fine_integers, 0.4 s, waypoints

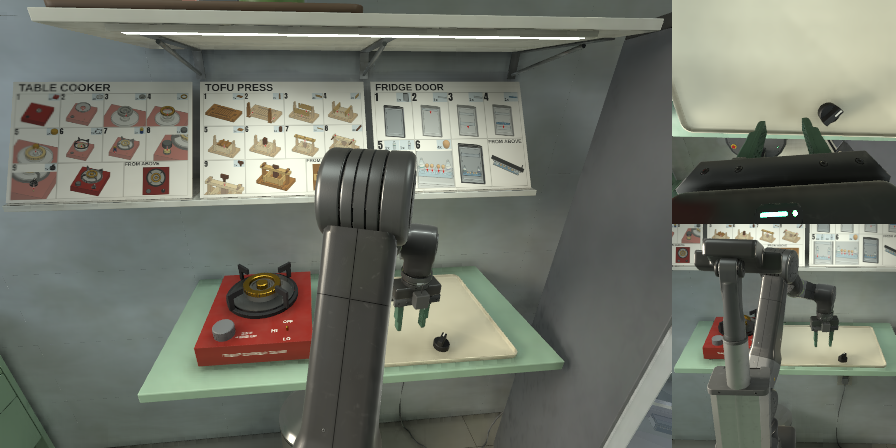R 508 -241 84, 0 1 -100, 11 -99 -1, 51. Base. Head -5 24. Camera -77 -9 618, 91 -8 -41, -9 -100 0
50755,-24137,8424,-31315,-1767,1,5055,0,0,0,-860,4184

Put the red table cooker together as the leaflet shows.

50473,-33050,6643,-31401,-45,10,5055,-1,4,-2,-866,4188
